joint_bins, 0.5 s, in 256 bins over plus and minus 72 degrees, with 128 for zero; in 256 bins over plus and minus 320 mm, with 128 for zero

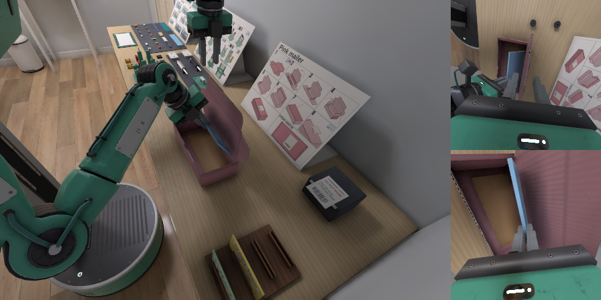R joints 18 26 -42 117 10 -84 131, 547 -129 140, 56 7 -83, 82 11 56, 5. L joints 75 12 -76 86 74 -100 -11, 590 -29 293, -1 0 -100, 99 14 -1, 30. Torso joints 825. Base. Camera 421 -621 569, 26 63 -74, 94 -32 5

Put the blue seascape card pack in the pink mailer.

128 127 128 128 127 128 128 1 128 128 128 128 128 128 128 70 128 128 128 128
